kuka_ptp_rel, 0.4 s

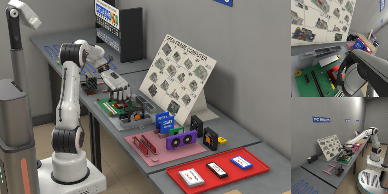R joints -49 21 93 -65 102 93, 495 305 837, 0 0 -100, 39 -92 0, 0, tips 24 54 154, 26 76 156, 9 62 98, -14 58 87, -30 57 79. Torso joints 326. Base. Camera -586 -1582 1888, 50 76 -42, 83 -55 0

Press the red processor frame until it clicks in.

PTP_REL {A1 0.44, A2 0.41, A3 -0.54, A4 -0.08, A5 0.04, A6 -0.52}
GRIP(22.0)
SET_thumb({thumb_x 0.0, thumb_y -11.9, thumb_z 0.7})
SET_index({index_x -1.4, index_y 12.7, index_z -0.4})
SET_middle({middle_x -1.0, middle_y 0.5, middle_z 4.9})
SET_ring({ring_x 0.0, ring_y 1.0, ring_z 3.2})
SET_little({little_x -0.6, little_y 0.0, little_z 1.9})
